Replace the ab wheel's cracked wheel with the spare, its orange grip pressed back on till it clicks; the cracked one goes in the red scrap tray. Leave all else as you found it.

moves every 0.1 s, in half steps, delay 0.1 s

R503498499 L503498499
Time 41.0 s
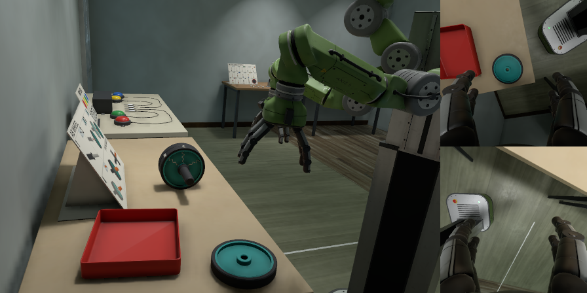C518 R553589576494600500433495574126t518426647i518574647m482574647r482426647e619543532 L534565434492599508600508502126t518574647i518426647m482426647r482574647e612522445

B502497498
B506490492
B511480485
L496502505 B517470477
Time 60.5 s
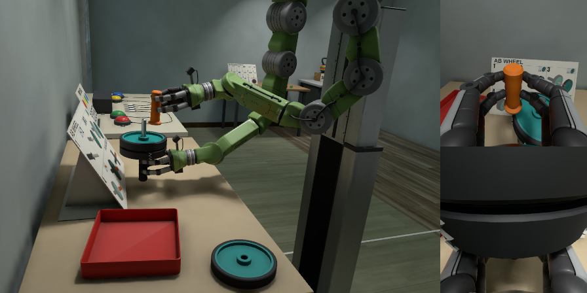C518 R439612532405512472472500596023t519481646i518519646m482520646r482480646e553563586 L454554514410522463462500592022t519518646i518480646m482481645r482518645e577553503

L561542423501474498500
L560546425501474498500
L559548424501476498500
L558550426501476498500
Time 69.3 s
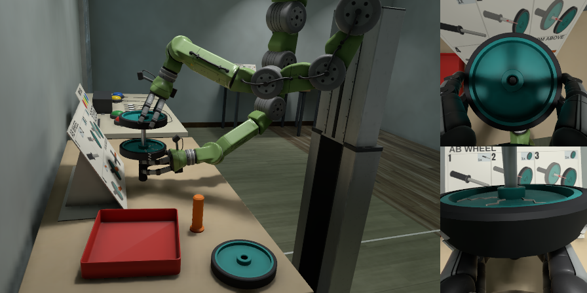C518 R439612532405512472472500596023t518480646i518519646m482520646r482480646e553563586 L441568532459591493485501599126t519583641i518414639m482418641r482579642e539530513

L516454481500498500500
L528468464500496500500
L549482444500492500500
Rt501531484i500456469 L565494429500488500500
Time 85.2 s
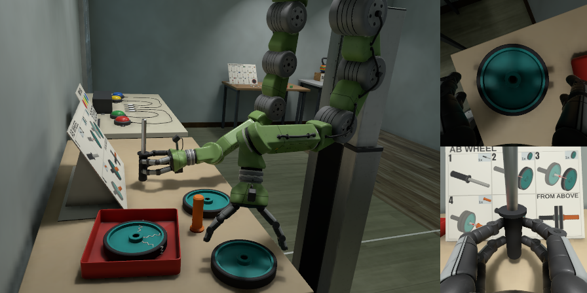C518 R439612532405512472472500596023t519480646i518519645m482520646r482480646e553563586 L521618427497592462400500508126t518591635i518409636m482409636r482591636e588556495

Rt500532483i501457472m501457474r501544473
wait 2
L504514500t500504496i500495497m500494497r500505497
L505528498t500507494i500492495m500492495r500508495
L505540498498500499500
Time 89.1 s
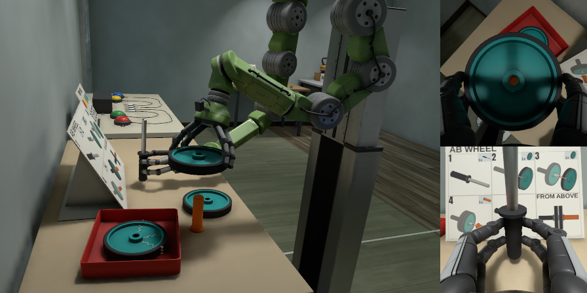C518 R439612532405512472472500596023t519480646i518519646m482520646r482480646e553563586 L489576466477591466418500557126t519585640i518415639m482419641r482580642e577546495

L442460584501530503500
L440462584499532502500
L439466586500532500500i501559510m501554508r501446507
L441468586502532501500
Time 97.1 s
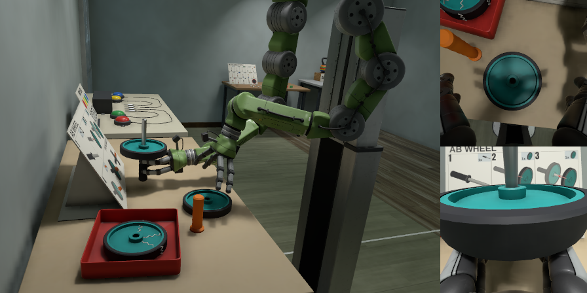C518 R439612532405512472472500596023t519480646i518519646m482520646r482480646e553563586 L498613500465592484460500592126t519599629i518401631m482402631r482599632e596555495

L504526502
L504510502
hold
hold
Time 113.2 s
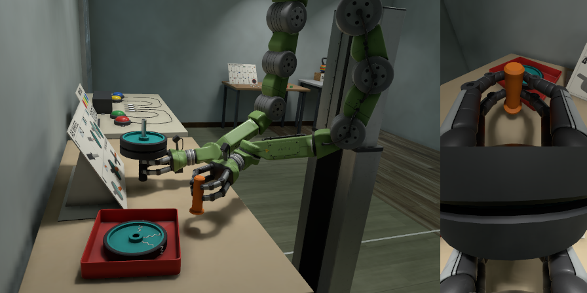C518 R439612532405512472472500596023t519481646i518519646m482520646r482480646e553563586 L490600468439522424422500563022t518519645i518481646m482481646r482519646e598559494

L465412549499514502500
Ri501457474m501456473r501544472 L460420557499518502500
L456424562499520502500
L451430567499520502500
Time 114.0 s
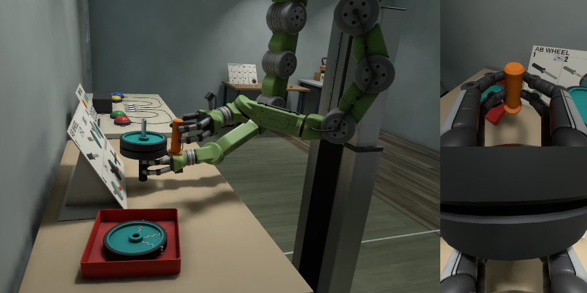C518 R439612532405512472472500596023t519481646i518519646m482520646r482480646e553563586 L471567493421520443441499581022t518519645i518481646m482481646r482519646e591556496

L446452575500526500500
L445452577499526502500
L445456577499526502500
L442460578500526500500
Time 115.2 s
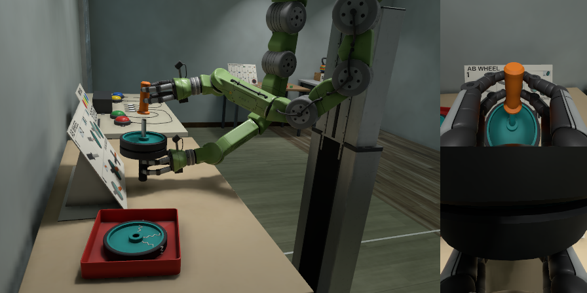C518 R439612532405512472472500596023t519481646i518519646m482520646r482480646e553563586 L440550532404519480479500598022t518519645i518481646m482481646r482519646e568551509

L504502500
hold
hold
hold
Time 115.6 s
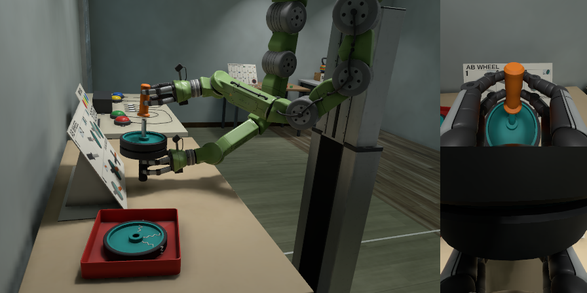C518 R439612532405512472472500596023t519481646i518519646m482520646r482480646e553563586 L440551532404519480480500598022t518519645i518481646m482481646r482519646e568551509

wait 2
L503498497
hold
L505496498
L504496500
hold
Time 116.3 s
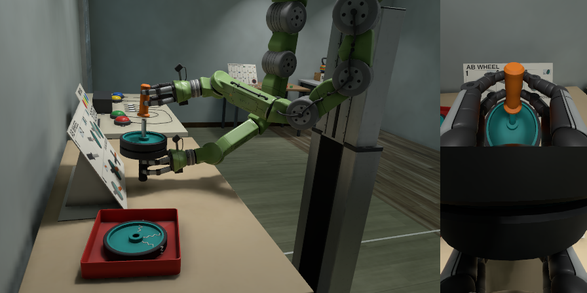C518 R439612532405512472472500596023t519481646i518519646m482520646r482480646e553563586 L440551532404519480480500598022t518519645i518481646m482481646r482519646e568551508

hold
L501502498502500494500
L501506498504500491500
L501512498503500493500
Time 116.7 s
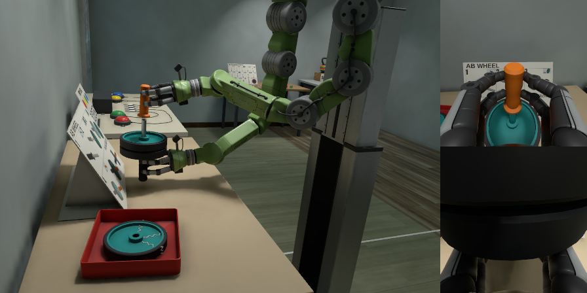C518 R439612532405512472472500596023t519481646i518519646m482520646r482480646e553563586 L440552532404522480480499598022t518519645i518481646m482481646r482519646e568551508

L503518499
L503524499
L502526501
L502536501
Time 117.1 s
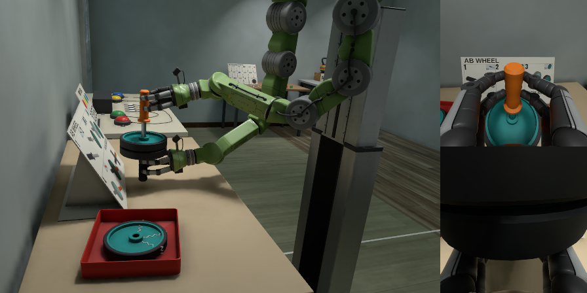C518 R439612532405512472472500596023t519481646i518519646m482520646r482480646e553563586 L440558532405524481480499598022t518519645i518481646m482481646r482519646e568551508

L503546499
L503550499
L503548499
L503542499
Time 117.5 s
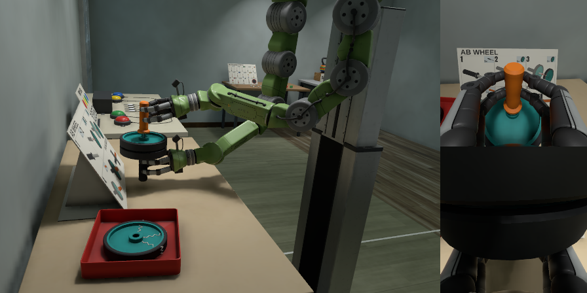C518 R439612532405512472472500596023t519481646i518519646m482520646r482480646e553563586 L440568532405524481480499598022t518519645i518481646m482481646r482519646e568553508

L503534499
L504534500
L505540498
L506546496
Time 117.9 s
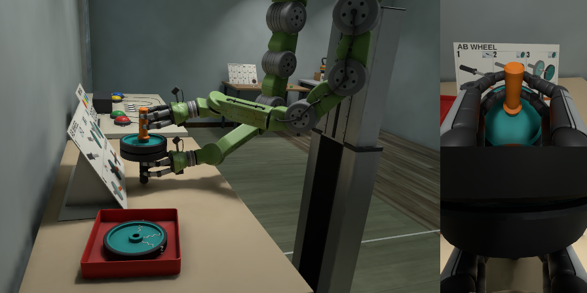C518 R439614532405514472472500596023t518481646i518519646m482520646r482480646e553563586 L439572532405523481480499598022t519519645i518481646m482481646r482519645e567554509

L506548496
L509542495
hold
hold
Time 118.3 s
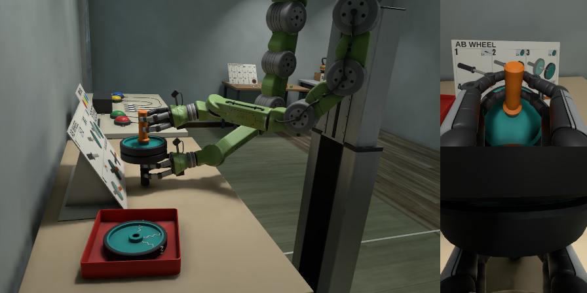C518 R440616533405515472472500596023t518481646i518520646m482520646r482480646e553563586 L439574533405523481480499598022t519519645i518481646m482481646r482518645e567554509

L509522493
L509506493
L509492493
L509482495
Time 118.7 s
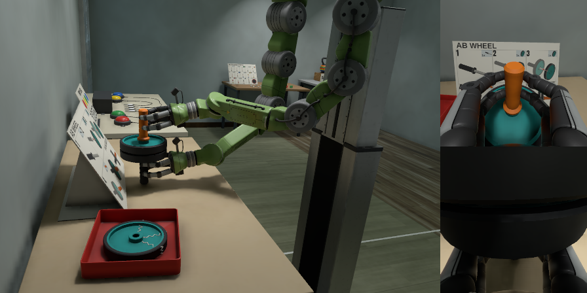C518 R439614532405514472472500596023t518481646i518519646m482520646r482480646e553563586 L439572532405524481480499598022t519519645i518481646m482481646r482518645e567554509

L508480497
L505480498
L504484500
hold
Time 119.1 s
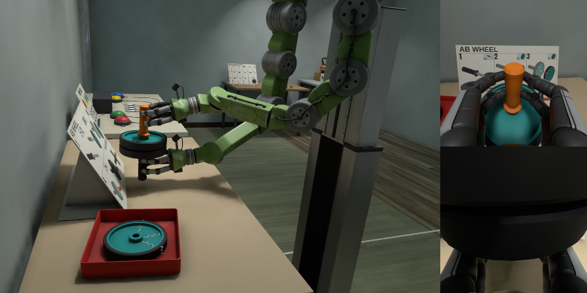C518 R438611532405511472472500596023t519481646i518519646m482520646r482480646e553563586 L440568532405525481480499598022t518519645i518481646m482481646r482518645e568553508

hold
hold
L502500501t500477489i500535482m500534482r500466482
L504506500t500492497i500513496m500513496r500487496
L519502501t500501500i500500501m500500501r500500501
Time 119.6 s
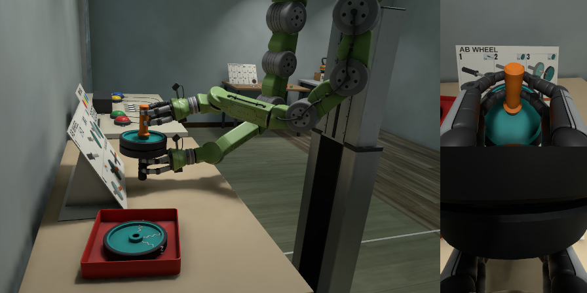C518 R439611532405511472472500596023t519481646i518519646m482520646r482480646e553563586 L440568532405524481480499598022t518519645i518481646m482481646r482519645e568553508

L536494506t500501500i500499500m500499500r500501500
L559484509t500501499i500499499m500499499r500501499
L578480506t500501499i500499499m500498499r500502499
L575478490t500505500i500494500m500493500r500506500
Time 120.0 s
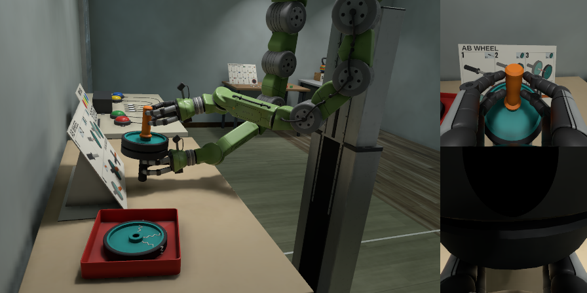C518 R439612532405512472472500596022t519481646i518519646m482520646r482480646e553564586 L446568533405524481480499598027t518522646i518479647m482480646r482520646e573554507

L561476466499500502500t500511501i500488500m500488500r500512500
R505494498497502497500 L544476438t500514501i500485500m500485500r500515500
R510494497492506493500 L530474415m500489500r500512500
R519496497488510487500 L525472402499498502500
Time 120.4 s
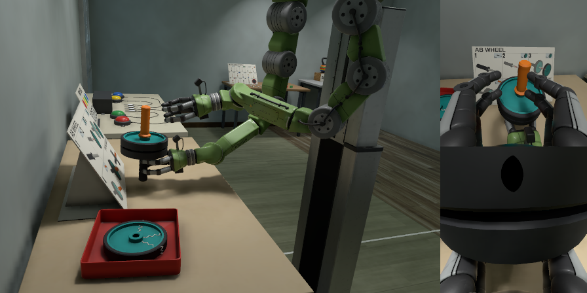C518 R439612532405513473473501596022t519481646i518519646m482520646r482480646e553564586 L459562527405524481480499598048t518532646i518469646m482469646r482531646e585555499

R525496497483514482500 L525470400498498504500
R529498497480514479500 L525470400
R532498496479516477500 L525470402498500504500
R533498494477518476500 L523472412
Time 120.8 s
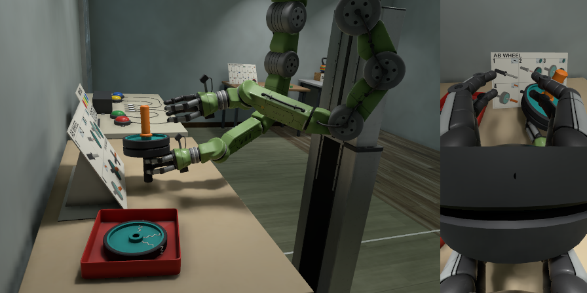C518 R443612531405522479482515597022t519481646i518519646m482520646r482480646e557564588 L464556506404523481480499598058t518537646i518463646m482463646r482538646e597553494

R531498493477518476500 L520476424498498504500r500500501
R529498492477516476500 L514482445
R529498492477516476500 L508488464
R529494492479518477500 L504494484
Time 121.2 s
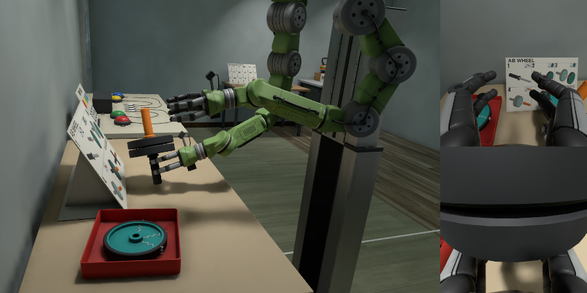C518 R450613530408537486499533594022t519481646i518520646m482520646r482480646e559563590 L468551490404521481480499598059t518537646i518463646m482463646r482538647e604550495

R529492492479518477500
R530492490479516477500i500456473r500544473
R530490490479516477500
R528488490477518476500
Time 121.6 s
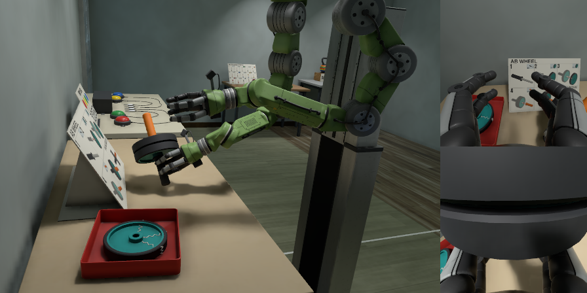C518 R457613528416554490520547586023t519481646i518520646m482520646r482480646e560562590 L468551488404521481480499598059t518537646i518463646m482463646r482538647e605550496

R527488492479518477500
R527488492479518477500 L503498499
R526486489479518477500
R526486489479518477500
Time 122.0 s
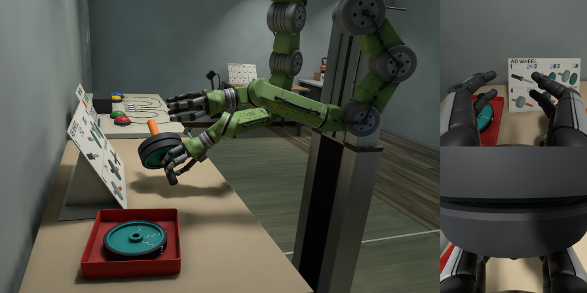C518 R462612526425566491538554575023t519481646i518520646m482520646r482480646e560562590 L468551488404520480480499598059t518537646i518463646m482463646r482538647e605550496

R526482489479518477500
R525484491481518477500
R523482490481518477500
R524482488479518477500
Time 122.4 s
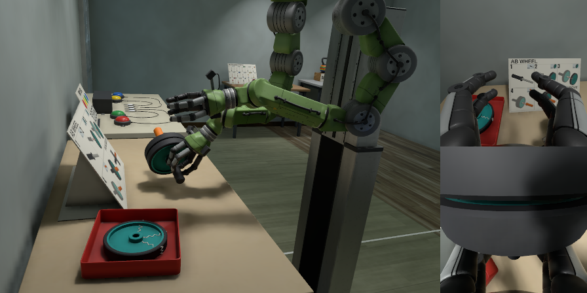C518 R469609523439578487559556558023t519481646i518520646m482520646r482480646e558561589 L468551487404520480480499598059t518537646i518463646m482463646r482538647e605550496

R524482488479518477500
R524482488480518475500
R524482488482518475500
R522484489482516480500
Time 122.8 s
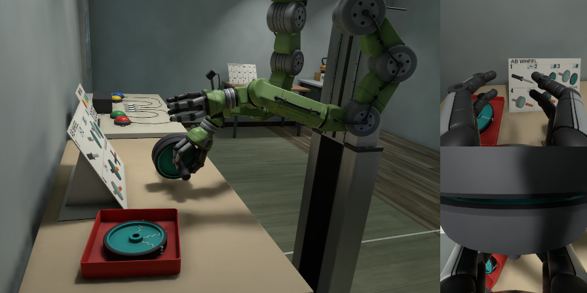C518 R474607520451585481574552542023t519481646i518520646m482520646r482480646e557560588 L468551487404520480480499598059t518537646i518463646m482463646r482538647e605550496

R517490490485514483500t499531483i501455471r501544473
R514500493492510488500
R509508495497506492500
R504518500
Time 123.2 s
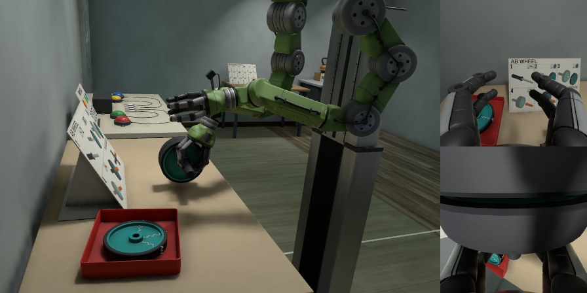C518 R478606518461589475584545529023t518481646i518520646m482520646r482480646e557560587 L468551487404520480480499598059t518537646i518463646m482463646r482538647e605550496

R502522501
R503520503
R503512503
hold
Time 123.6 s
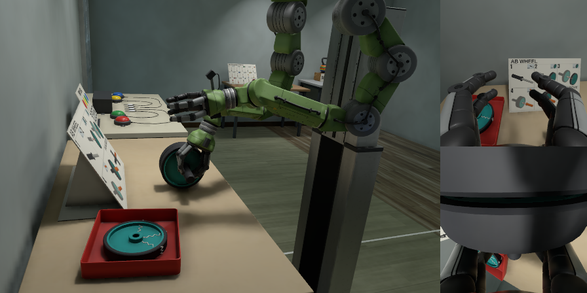C518 R478611517462589475586544527023t518481646i518520646m482520646r482481646e557560587 L468551487404521480480499598059t518537646i518463646m482463646r482538647e605550496

R504498502
hold
hold
hold
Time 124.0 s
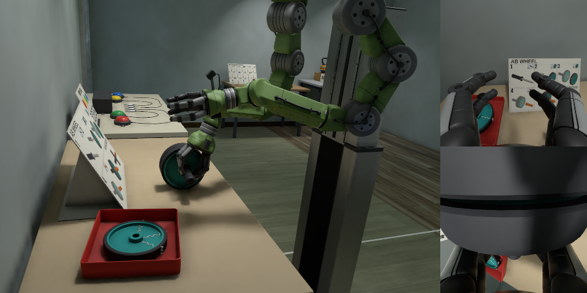C518 R478612517462589475585544527023t518481646i518520646m482520646r482481646e557560587 L468551487404521480480499598059t518537646i518463646m482463646r482538647e605550496

hold
L503498503
L502498505
hold
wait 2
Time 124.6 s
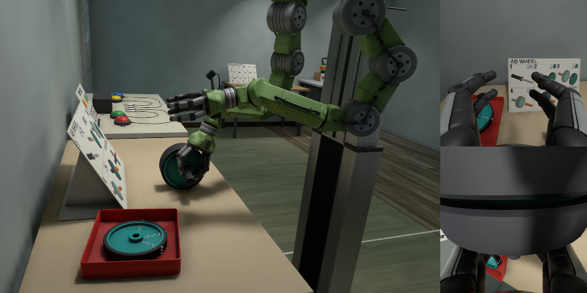C518 R478612517462589475585544527023t518481646i518520646m482520646r482481646e557560587 L468551488404521480480499598059t518537646i518463646m482463646r482538647e604550495

R501500503t500517493i500475489m500475490r500524490
R501498503t501500500i500499500m500499500r500501500
R504496502t500499500i500501500m500501500r500499500
R506492502t500499500i500501500m500501500r500499500
R509482506500500500500t499499500i500501500m500501500r500499500
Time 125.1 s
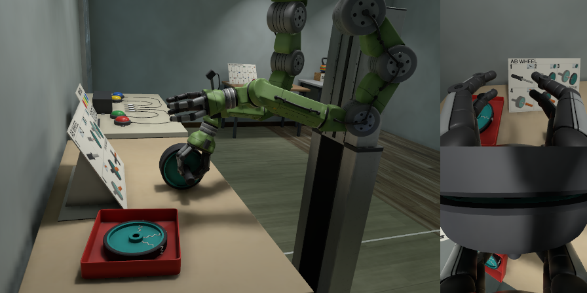C518 R478611517462589475585544528028t519479646i518523647m482523647r482478646e557560587 L468551488404521480480499598059t518537646i518463646m482463646r482538647e604550495

R516468509t500498500m500501500r500498500
R526450506t500491500i500508499m500507500r500492500
R535434503t500486500i500513499m500513500r500486500
R539424499t500484500i500516500m500516500r500484500
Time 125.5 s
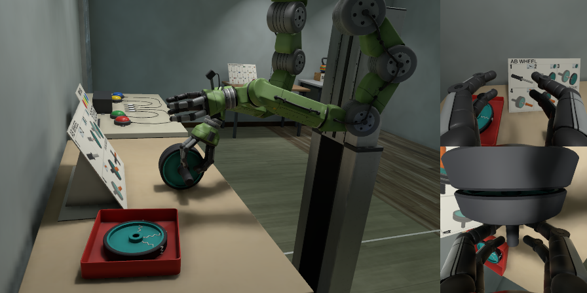C518 R483601519462589475585545527044t518470646i518529647m482529647r482471646e559559590 L468551488404520480480499598059t518537646i518463646m482463646r482538647e604550495

R541426495r500488500
R532444496
R520464497
R510484497
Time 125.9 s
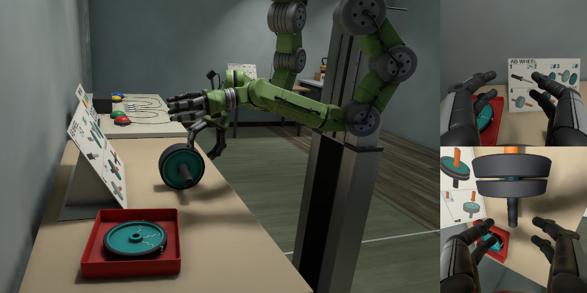C518 R490589518462589475585545527065t518459646i518540647m482540647r482460646e560557590 L468551488404520480480499598059t518537646i518463646m482463646r482538647e604550495

R504494500
hold
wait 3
R499500502
R499502502
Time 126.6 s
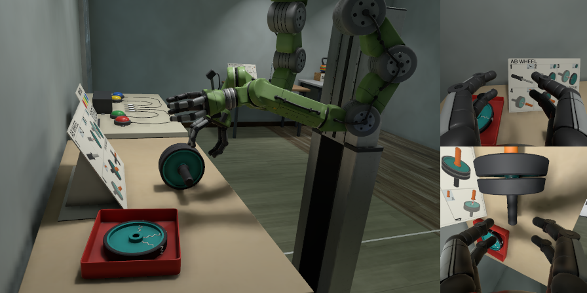C518 R490588518462589475585544527065t518459646i518540647m482540647r482460646e560557590 L468551488404520480480499598059t518537646i518463646m482463646r482538647e604550495

hold
hold
hold
hold
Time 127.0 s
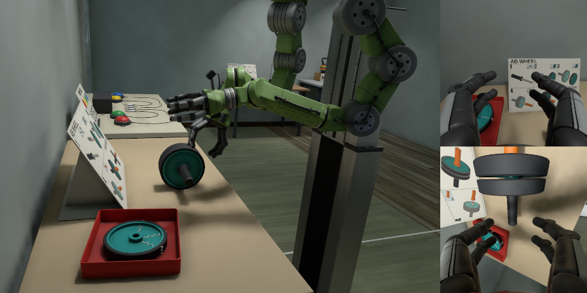C518 R490589518462589475585544528065t518459646i518540647m482540647r482460646e560557590 L468551488404520480480499598059t518537646i518463646m482463646r482538647e604550495

hold
hold
hold
hold
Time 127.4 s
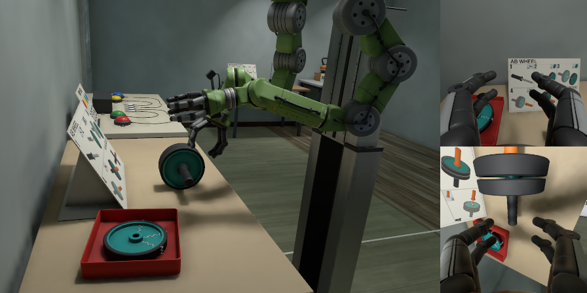C518 R490589518462589475585544527065t518459646i518540647m482540647r482460646e560557590 L468551488404520480480499598059t518537646i518463646m482463646r482538647e604550495

hold
hold
hold
hold
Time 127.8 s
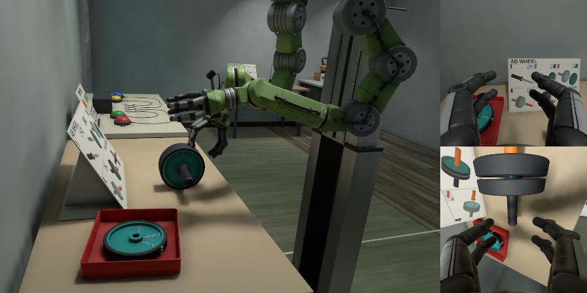C518 R490589518462589475585544527065t518459646i518540647m482540647r482460646e560557590 L468551488404520480480499598059t518537646i518463646m482463646r482538647e604550495

done
